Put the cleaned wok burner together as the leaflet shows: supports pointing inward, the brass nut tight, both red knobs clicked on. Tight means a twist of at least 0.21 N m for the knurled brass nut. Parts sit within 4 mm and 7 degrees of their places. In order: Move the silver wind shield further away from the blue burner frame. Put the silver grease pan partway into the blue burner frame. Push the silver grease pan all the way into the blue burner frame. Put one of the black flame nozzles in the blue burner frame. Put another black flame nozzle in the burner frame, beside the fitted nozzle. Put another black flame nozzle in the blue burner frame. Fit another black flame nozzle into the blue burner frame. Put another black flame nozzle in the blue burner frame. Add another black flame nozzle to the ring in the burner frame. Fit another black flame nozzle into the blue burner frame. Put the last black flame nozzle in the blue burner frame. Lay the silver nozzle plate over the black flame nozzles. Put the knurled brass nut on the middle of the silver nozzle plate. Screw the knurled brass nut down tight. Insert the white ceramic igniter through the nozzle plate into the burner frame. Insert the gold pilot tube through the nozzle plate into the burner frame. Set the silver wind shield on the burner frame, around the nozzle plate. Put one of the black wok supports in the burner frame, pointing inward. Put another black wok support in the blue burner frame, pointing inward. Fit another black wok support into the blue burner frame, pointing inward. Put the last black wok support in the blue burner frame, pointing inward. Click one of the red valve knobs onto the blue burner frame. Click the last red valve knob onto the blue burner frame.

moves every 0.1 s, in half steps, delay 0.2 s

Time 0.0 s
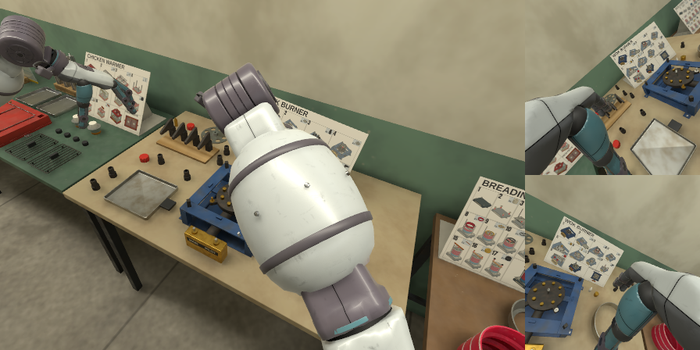C542 R517600364500600500573500568119t521486652i530630654m506630655e539586246 L395613436500600500428500431119t521514652i530370654m506370654e280619406

hold
R500494500e503512508 L500494500e502494501
R498480499e504526522 L498482499e502488501
R498464499e502530535 L498464499e505480503
R498450499501500498500e498520538 L500450500e514476507
R498440499e493508539 L501440498e523474512
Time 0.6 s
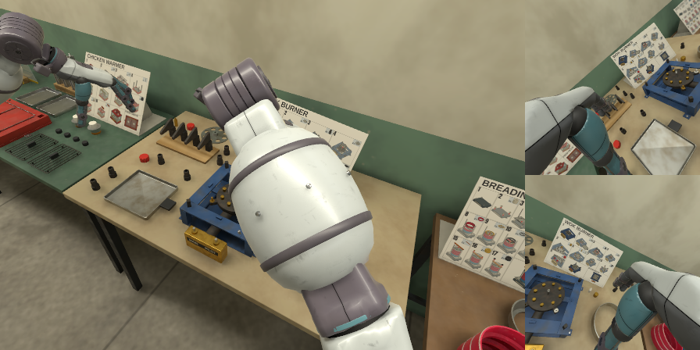C542 R516597363500600500573500569119t521486652i530630654m506630655e539589248 L395610436500600500428500431119t521514652i530370654m506370654e280618406

R500442500e492498537 L501440498e521472511
R502448501e491492529 L500448500e512468506
R502456501e492490525 L502456501e510468503
R499456502e491490527 L502456501e510468503
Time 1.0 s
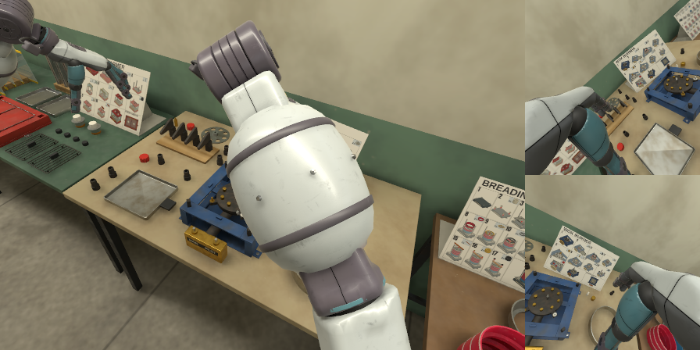C542 R516585363500600501573499569119t521486652i530630654m506630655e538591255 L395598435500600500428500431119t521514652i530370654m506370654e284613408

R499458502e490494528 L502456501e506464501
R501468503e489500526 L500466500e497462496
R502486501497500501500e488516528 L502484501e496474495
R502498501e493520519
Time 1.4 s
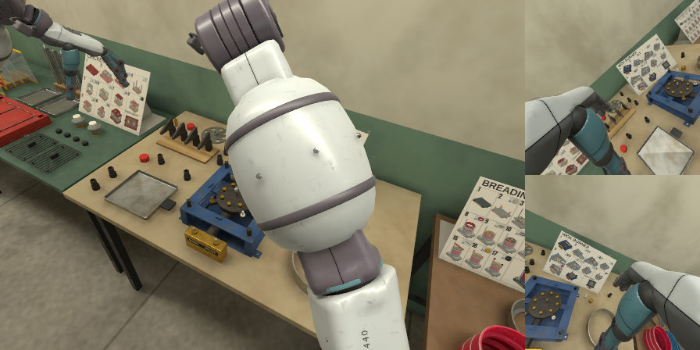C542 R516576363500600501573499568119t521486652i530630654m506630655e537589260 L395589436500600500428500431119t521514652i530370654m506370654e286606409

Re497514510
hold
hold
hold
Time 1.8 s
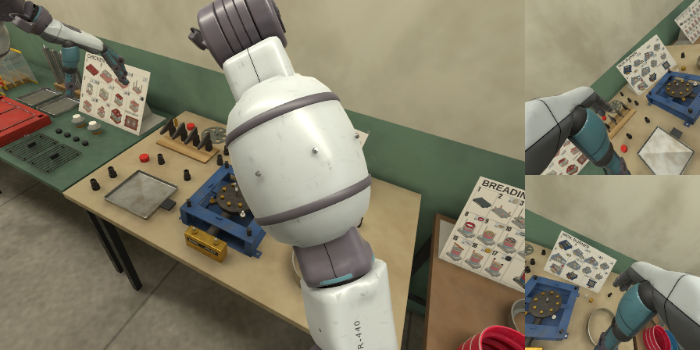C542 R517576364500600500573501569119t521486652i530630654m506630655e535592264 L396589436500600499428499431119t521514652i530370654m506370654e286603408

B501499501
R500500500 L500500500 B507495509
B518489522
B531481537
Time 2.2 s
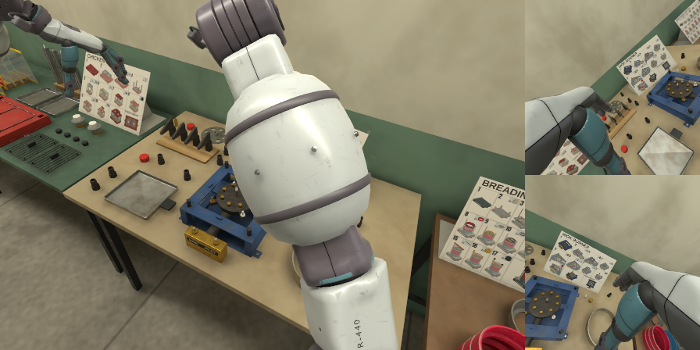C542 R516575364500600500573500569119t521486652i530630654m506630655e535592264 L395588436500600500428500431119t521513652i530370654m506370654e286603408

B542475548
B550470556
B554468560
B553469560
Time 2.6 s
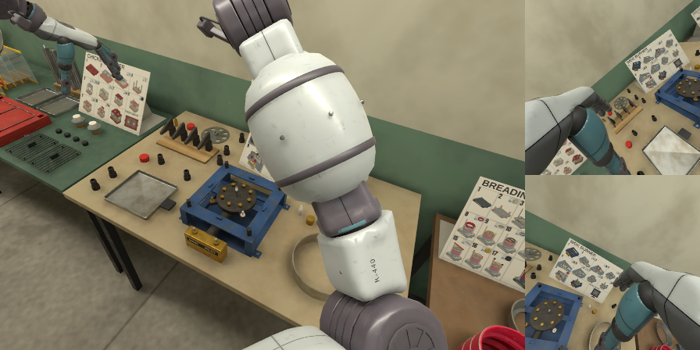C542 R518575382500600500565500576119t521486652i530630654m506630655e546592281 L390588441500600500436500423119t521514652i530370654m506370654e284603403

B548472556
B539477547
B529483534
B516490519
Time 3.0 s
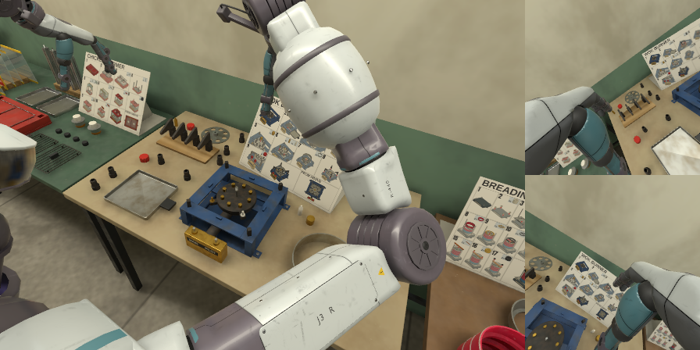C542 R520576412500600499552501586119t521486652i530630654m506630655e562592316 L384589448500600500449500414119t521514652i530370654m506370654e285603393

hold
hold
hold
hold
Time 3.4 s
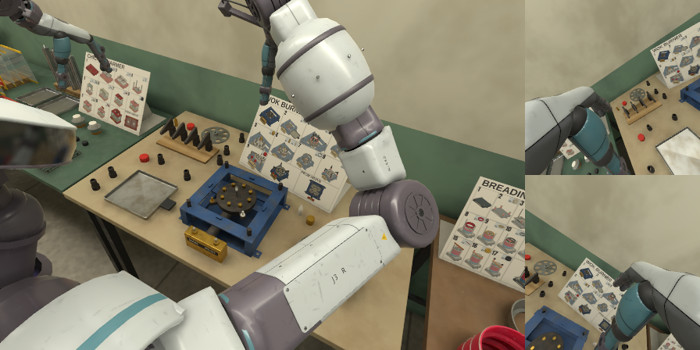C542 R519576420500600499547501588119t521486652i530630654m506630655e567592332 L381589450500600499453499412119t521513652i530370654m506370654e285603389

hold
hold
hold
hold
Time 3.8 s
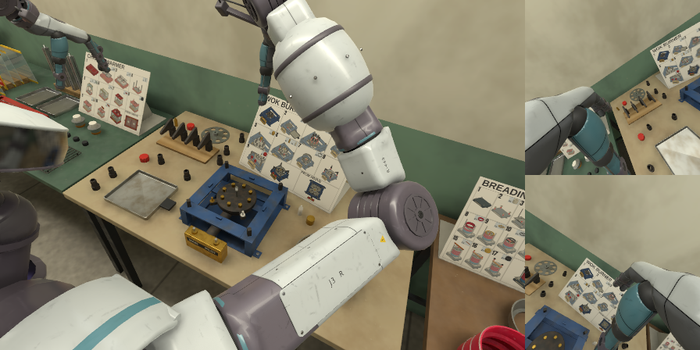C542 R518576420500600499548500588119t521486652i530630654m506630655e567592331 L380588450500600500453500412119t521514652i530370654m506370654e285603389

hold
hold
hold
hold
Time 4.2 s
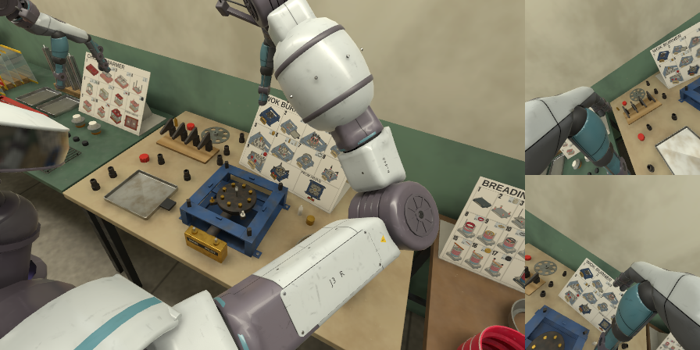C542 R518575419500600500548500588119t521486652i530630654m506630655e567592331 L380588450500600500453500412119t521514652i530370654m506370654e285603389

Li502500500m501500500
Li503500500m502500500
Li503500500m503500500
hold
hold
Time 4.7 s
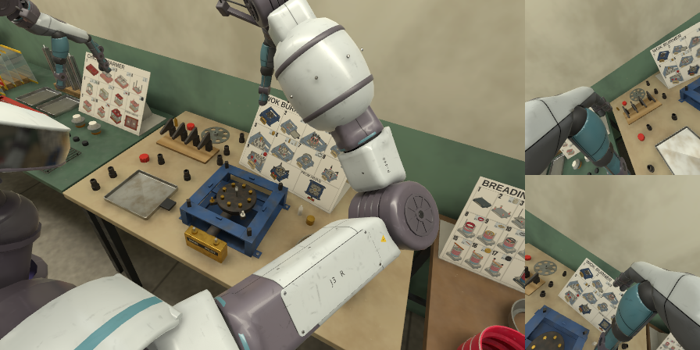C542 R518575420500600500548500588119t521486652i530630654m506630655e567592331 L380588450500600500453500412119t521514652i532371654m507370654e285603389

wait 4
Ri502500500m501500500
Ri503500500m502500500
Ri503500500m503500500
hold
hold
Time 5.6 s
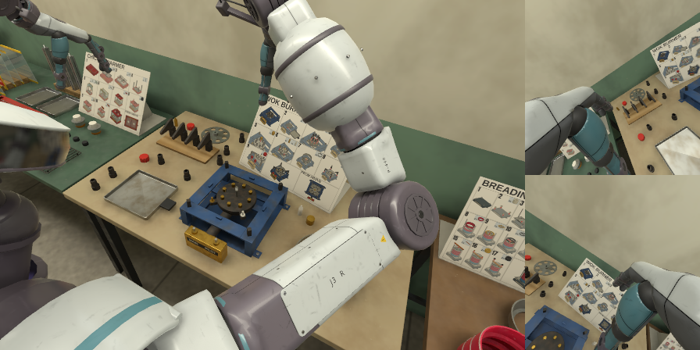C542 R518575420500600500548500588119t521486652i532629654m507630655e567592331 L380588450500600500453500412119t521514652i533371654m509370654e285603389

hold
hold
R514500490497498501500t500501500i500496501m500498500e517488475
R533500476t500505501i500492501m500495500e533470450
R555498459496496503500t500508501i500490501m500492500e550456418
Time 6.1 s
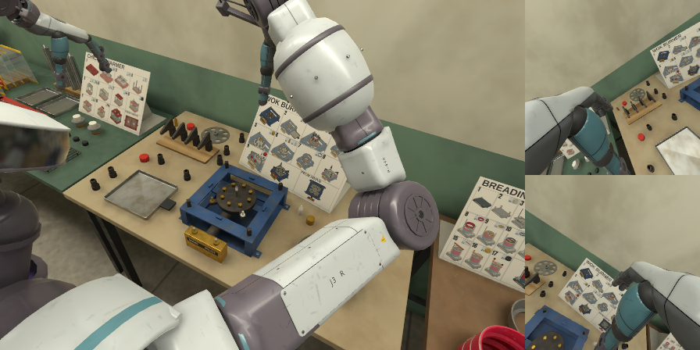C542 R518576420500600499547500588119t521486652i533629654m509630655e567592331 L380588450500600500453500412119t521514652i533371654m509370654e285603389

R571500447494494503500t500510501i500490500m500490500e558448393
R584506438490494506500t500510501i500490500m500489500e559444373 Le500500500
R589518434490494506500t500510500i500490500m500489500e553454368
R584538438492492507500t500511500i501490500m500489500e542486380
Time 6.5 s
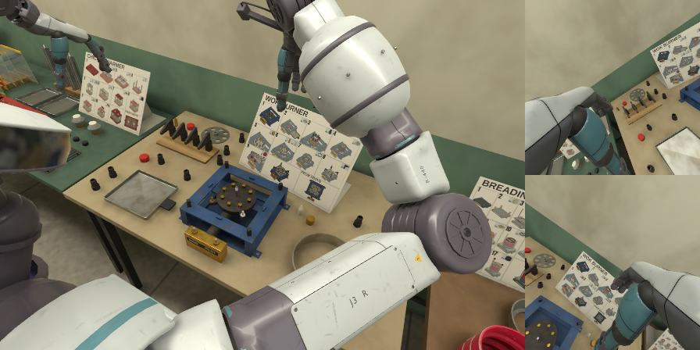C542 R529576411499600495544505589101t522496653i533616655m509620654e575584316 L380588450500600500453500412119t521514652i533371654m509370654e285603389

R574568444490492506500t500511500i501490500m500489500e534526400
R560588459490492506500t500510500i500490500m500489500
R545604469490492506500t500510500i500489500m500489500
R534612477488492505500t500509500i500489500m500489500
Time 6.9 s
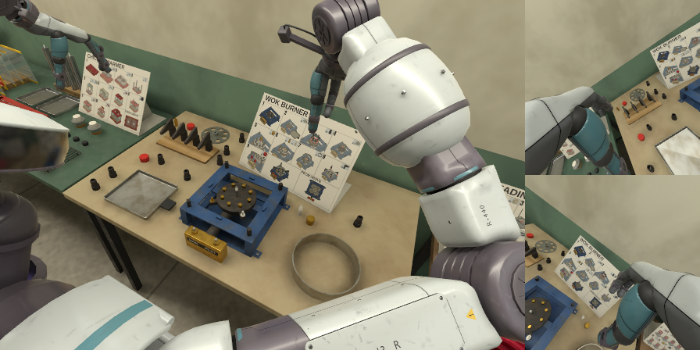C542 R545585398496599489540512591075t522509653i534603655m509606654e584581293 L380588450500600500453500412119t521514652i533371654m509370654e285603389

R531612480489494503500t500510500i500489500m500489500e510546455
R528612481489494503500t500509500i500489500m500489500e508538455
R526612480491492504500t500510500i500494500m500489500
R528612481491492504500t500510500i500494500m500495500
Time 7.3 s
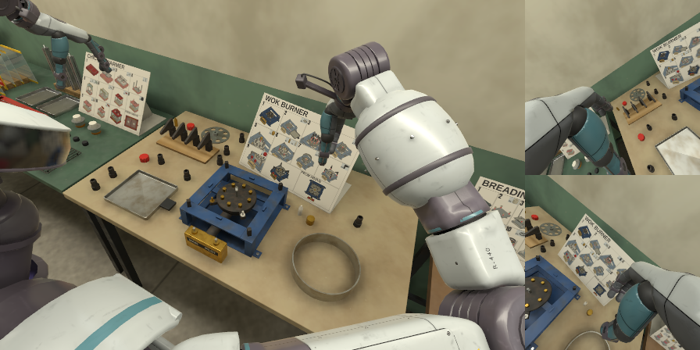C542 R552608394493598481534520592049t522521654i534589655m509592655e587591282 L380588450500600500453500412119t521514652i533371654m509370654e285603389

R528616481489492503500t500509500m500495500e501552467
R528614481489494503500t500508498i499493498m500495498
R527614483489492503500t500500499i500499500m500499500
R528612481492492503500t500501500i500499500m500499500
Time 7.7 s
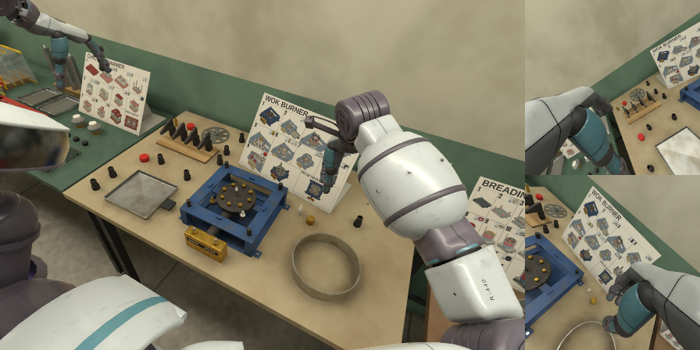C542 R558630389492596473528528592030t522533654i534582655m509583655e588600274 L380588450500600500453500412119t521514652i533371654m509370654e285603389

R526610480492492503500t501512498i500496499m500495499
R523600482492494503500t500499501i500501500m500500501e498524483
R518586487492496503500t499500500i500501500m501500500e497518492
R514564491496498500500t499494501i500504501m500503501
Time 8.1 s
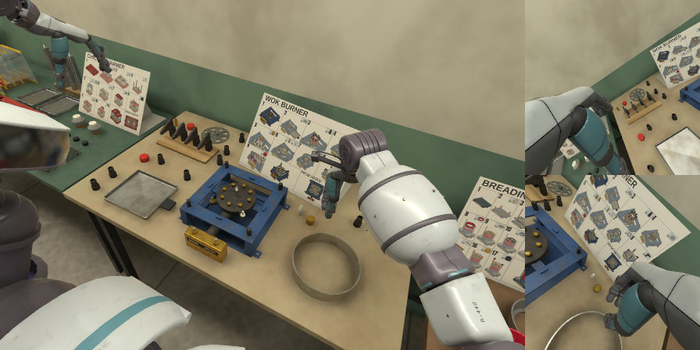C542 R563653385491594467523535591018t522540652i533578654m509579653e587608269 L380588450500600500453500412119t521514652i533371654m509370654e285603389

R507548495
R504524497
hold
R500500500
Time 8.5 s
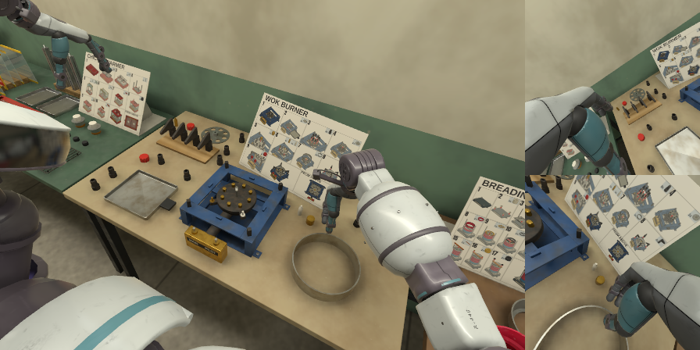C542 R566665383492593464521537590026t521535653i533581655m509581654e587611267 L380588450500600500453500412119t521514652i533371654m509370654e285603389

hold
hold
R503510499t500503500i500496500m500497500
R505522498499498502500t500505500i500495500m500495500
R505540498i500494500m500495500
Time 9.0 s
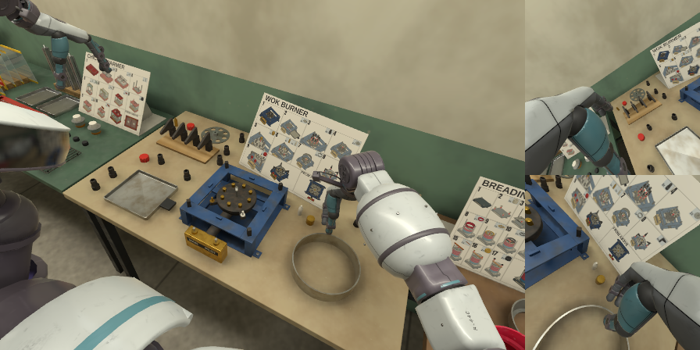C542 R566666383492593464521537590026t521535653i533581655m509581655e587612267 L380588450500600500453500412119t521514652i533371654m509370654e285603389

R503552499t500504500i500494500m500495500
R500552500t500503500i500494500m500495500
R500540500t500503500i500494500m500495500
R500520500t500504500i500494500m500495500
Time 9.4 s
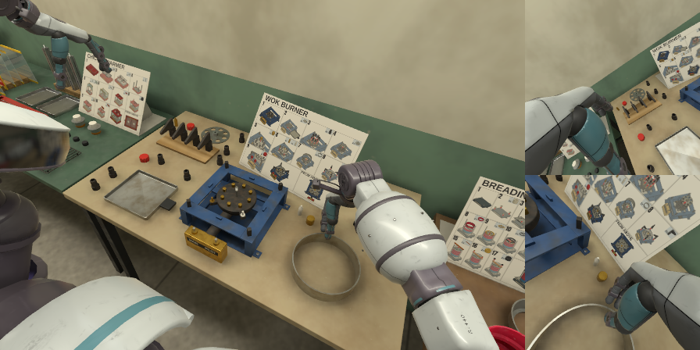C542 R566674383491593463520538590014t521540653i534574655m509575655e586614267 L380588450500600500453500412119t521514652i533371654m509370654e285603389

Rt500504500i500494500m500495500
R499500502t500504501i500495500m500495500
Rt500504500i500498499m500495499
Rt500504499i499496499m500498499
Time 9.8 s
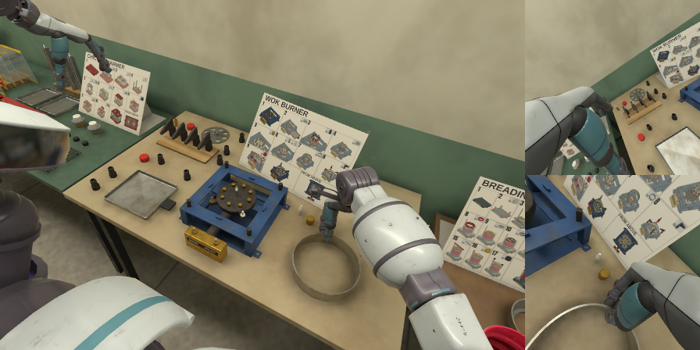C542 R567678383491593463520538590004t522544653i534567655m509569655e586616267 L380588450500600500453500412119t521514652i533371654m509370654e285603389

Rt501513495i498492497m500495497
Rt503522491i497488495m499492495
Rt503524491i497488495m499490495
Rt503524491i497487495m499489495
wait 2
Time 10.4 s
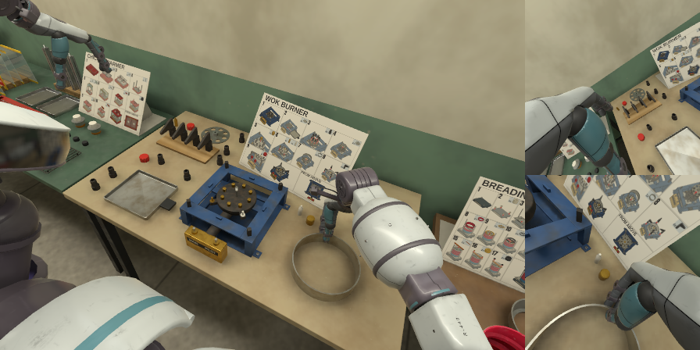C542 R566678383491593464520537590000t521546653i533565655m509567654e586616266 L380588450500600500453500412119t521514652i533371654m509370654e285603389

Ri498488495
hold
hold
R503486499
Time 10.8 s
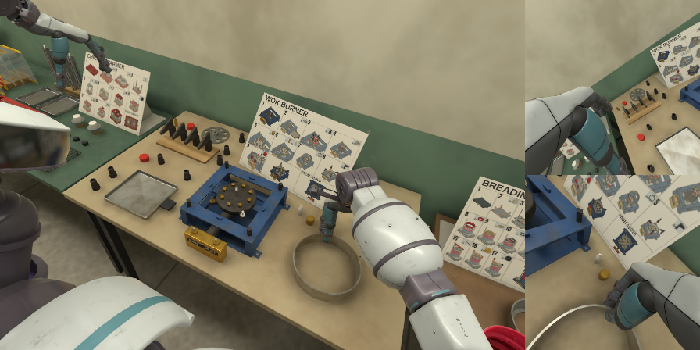C542 R566678383492593464521537591000t521546653i534564655m509566654e586616266 L380588450500600500453500412119t521514652i533371654m509370654e285603389

R507472495500498500500
R525460486502494501500e506476480
R543460473500492500500e506472471
R556472466500490500500e504476462
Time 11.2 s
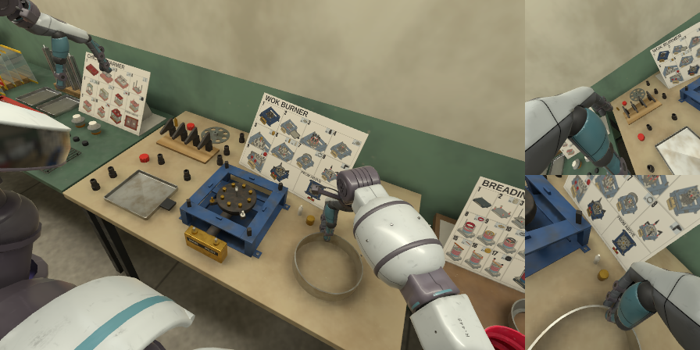C542 R567676383492593465520536591000t521546653i535564655m510566654e586615266 L380588450500600500453500412119t521514652i533371654m509370654e285603389

R553488467500490500500
R541506474
R526512484497496501500
R513510493
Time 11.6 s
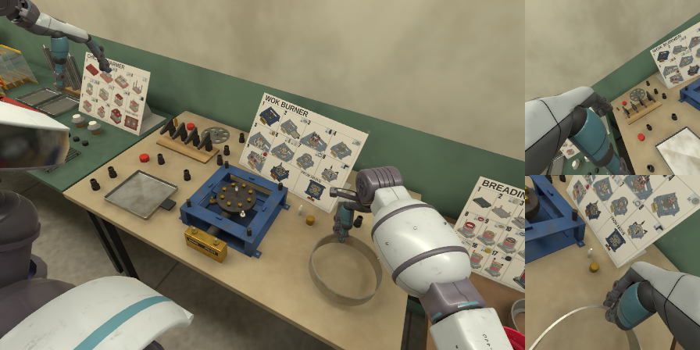C542 R577671377494594466514535593000t521546653i535563654m510566654e587611258 L380588450500600500453500412119t521514652i533371654m509370654e285603389

hold
hold
hold
R496498500
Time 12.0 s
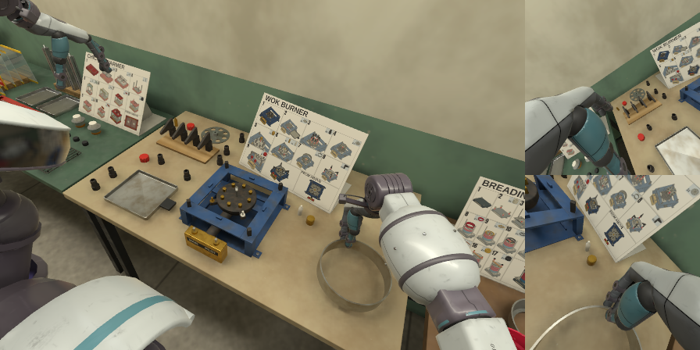C542 R580673375495594465512535593000t521546653i535563654m510566654e587611256 L380588450500600500453500412119t521514652i533371654m509370654e285603389

R493502501496502498500t504525491i496490496m498489494
R488504501496502495500
R488504501496502495500
R493506501
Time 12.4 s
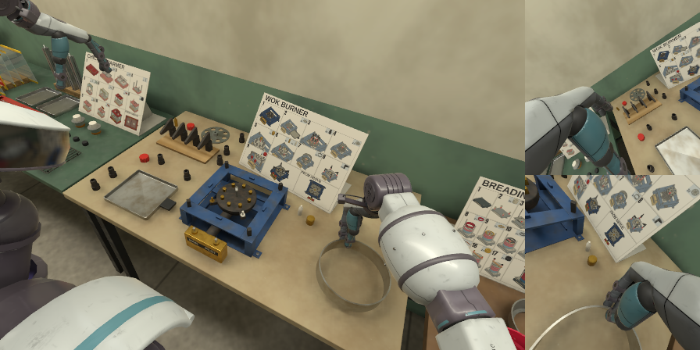C542 R580673375495594465513535593000t521546653i534564655m509566654e587611256 L380588450500600500453500412119t521514652i533371654m509370654e285603389

R497510501
R500512500
R500510500
R500510500
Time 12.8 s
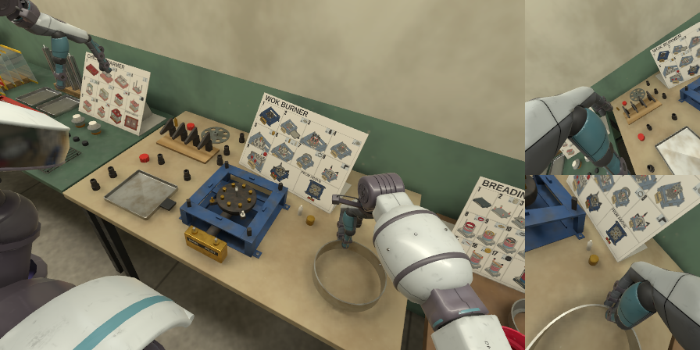C542 R578675375497593464515536592000t521546653i533565655m509566654e587612257 L380588450500600500453500412119t521514652i533371654m509370654e285603389

R498510499
R498510499
R500510500
R500510500
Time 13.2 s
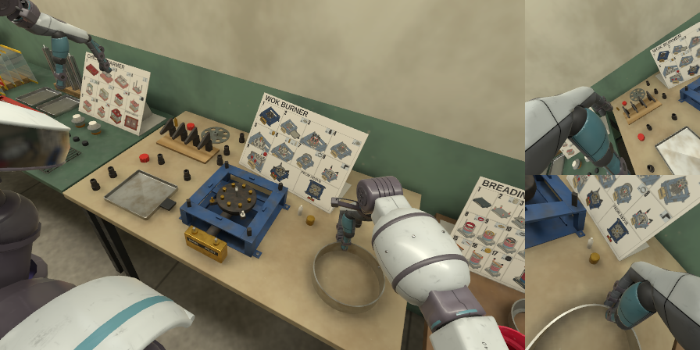C542 R578677375496593464515536592000t521546653i533565655m509566654e587613257 L380588450500600500453500412119t521514652i533371654m509370654e285603389

hold
R500498500
hold
hold
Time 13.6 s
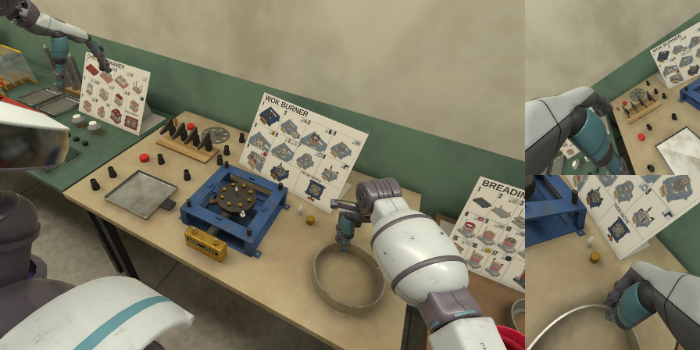C542 R578678375496593464515536592000t521546653i533564655m509566654e587613257 L380588450500600500453500412119t521514652i533371654m509370654e285603389

hold
hold
hold
R500498500496500498500
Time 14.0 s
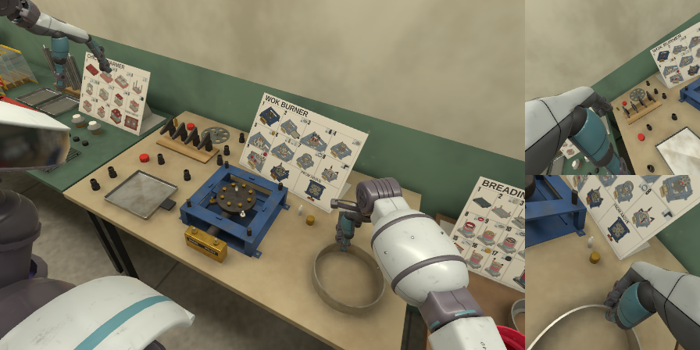C542 R578678375496593464514536592000t521546653i533564655m509566654e587613257 L380588450500600500453500412119t521514652i533371654m509370654e285603389

R500496500494498495500
R500494500492498494500
R500500500
R500506500
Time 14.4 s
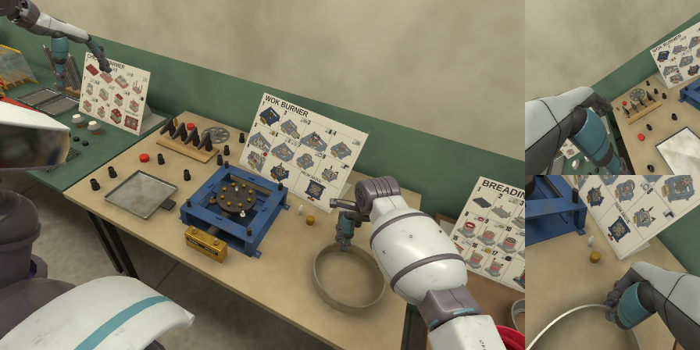C542 R578678375498593463515537592000t521546653i533564655m509566654e587613258 L380588450500600500453500412119t521514652i533371654m509370654e285603389

R500510500
hold
R500498500
hold
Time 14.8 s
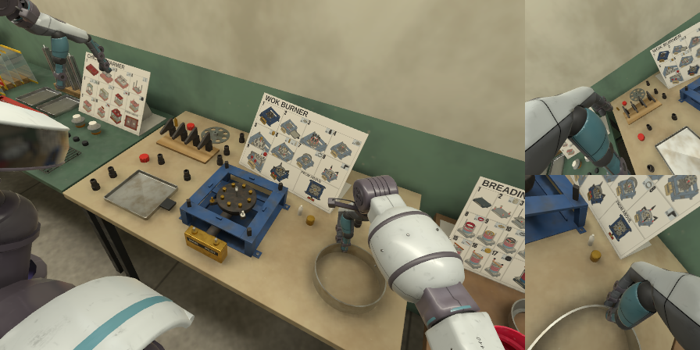C542 R579678375499592462515538591000t521546653i533564655m509566654e587613259 L380588450500600500453500412119t521514652i533371654m509370654e285603389

hold
hold
hold
hold
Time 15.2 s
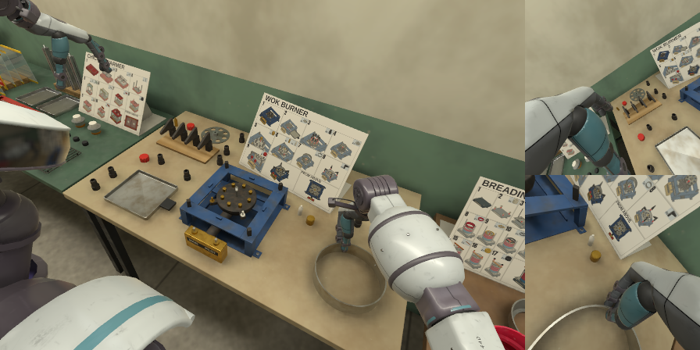C542 R579678375499592461515538591000t521546653i533564655m509566654e587613259 L380588450500600500453500412119t521514652i533371654m509370654e285603389

R500498500501500503500
R502494496508500506500
R505492496510500507500
R503496495
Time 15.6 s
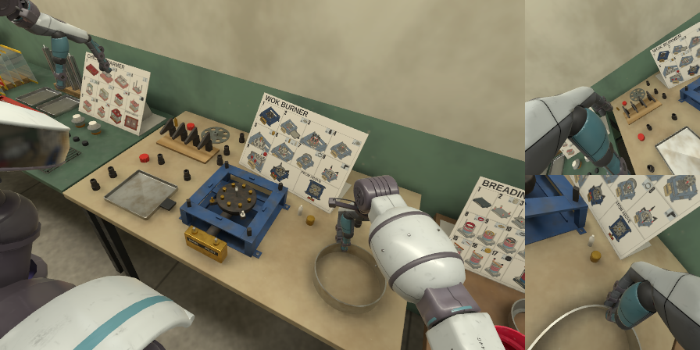C542 R578678375498593462514537592000t521546653i533564655m509566654e587613258 L380588450500600500453500412119t521514652i533371654m509370654e285603389

hold
R499500502
hold
hold
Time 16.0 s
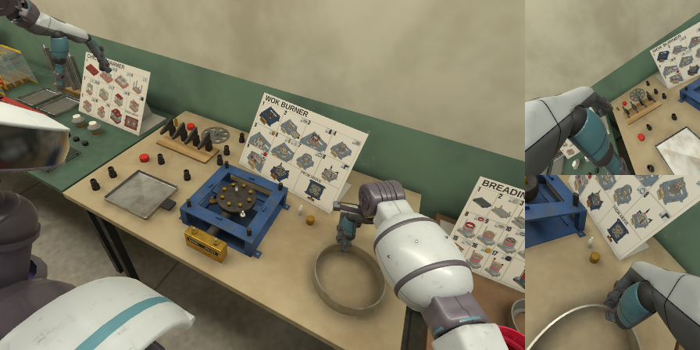C542 R579678374496594467513534593000t521546653i533564655m509566654e587613255 L380588450500600500453500412119t521514652i533371654m509370654e285603389

hold
R500488500
R500476500
R500470500
R498472499
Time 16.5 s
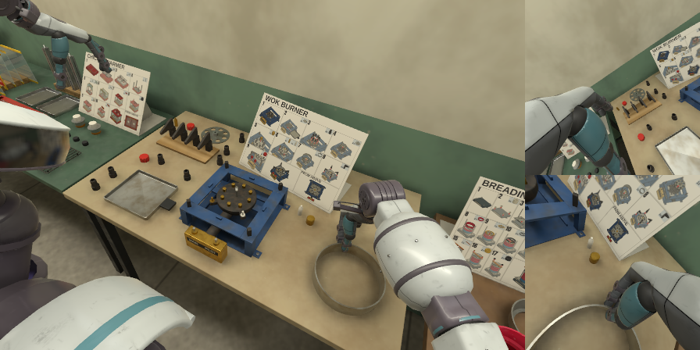C542 R579677374496594467513534593000t521546653i533564655m509566654e587613255 L380588450500600500453500412119t521514652i533371654m509370654e285603389

R498482499
hold
hold
hold
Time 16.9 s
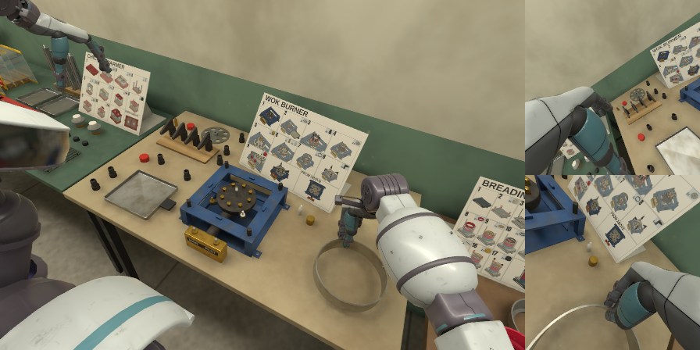C542 R579672375496594467513533593000t521546653i533564655m509566654e587611255 L380588450500600500453500412119t521514652i533371654m509370654e285603389

R502500501499502502500
R505504503
R506508501
R502510501499500502500
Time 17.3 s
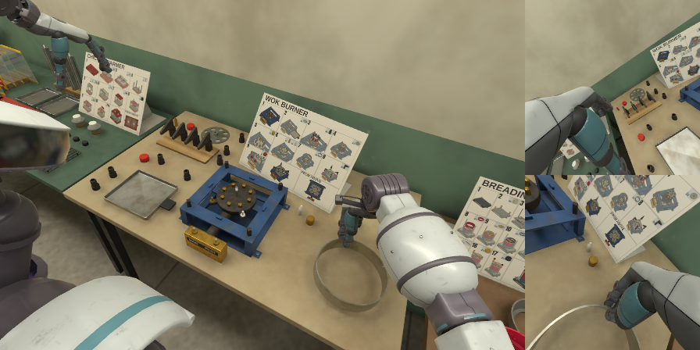C542 R579672375495594467514533593000t521546653i533564655m509566654e587611255 L380588450500600500453500412119t521514652i533371654m509370654e285603389

R500510500
R500510500
R500510500
R500512500
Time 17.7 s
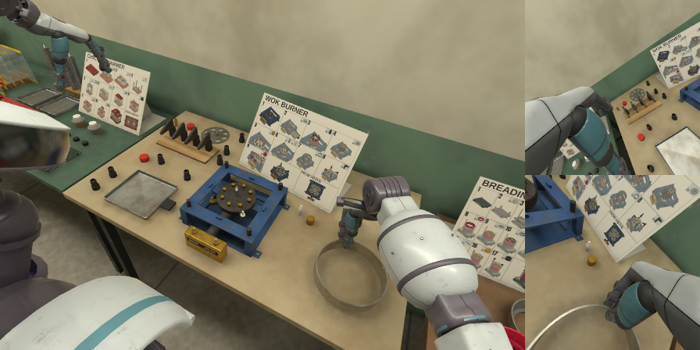C542 R579674375494594468514533593000t521546653i533564655m509566654e587612254 L380588450500600500453500412119t521514652i533371654m509370654e285603389

R500512500
R500510500
R500510500
R500510500
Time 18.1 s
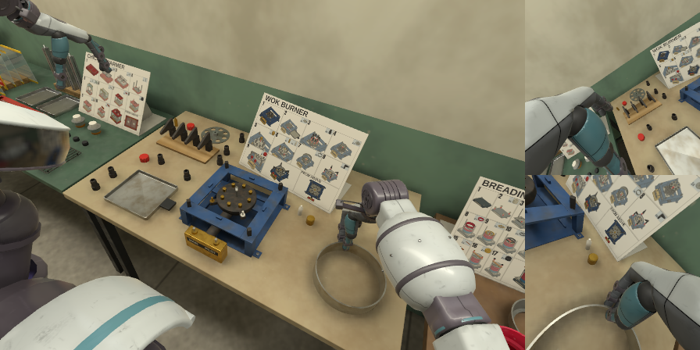C542 R580677375494594467514533593000t521546653i533564655m509566654e587613254 L380588450500600500453500412119t521514652i533371654m509370654e285603389

R500508500t504525490m499490495
R500498500
hold
hold
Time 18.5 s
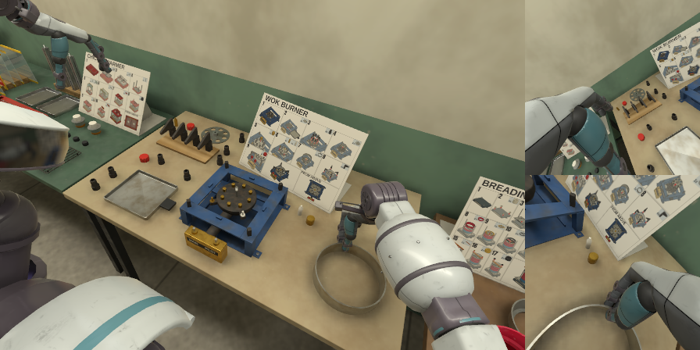C542 R580678375494594468514533593000t521546653i533564655m509566654e586614255 L380588450500600500453500412119t521514652i533371654m509370654e285603389

hold
hold
hold
R500500500500500500500t502514495i499494497m500494497 L500484496t500497501i500506501m500503500
R500498500t500501500i500499500m500499500 L498472490t500494501i500509501m500507500
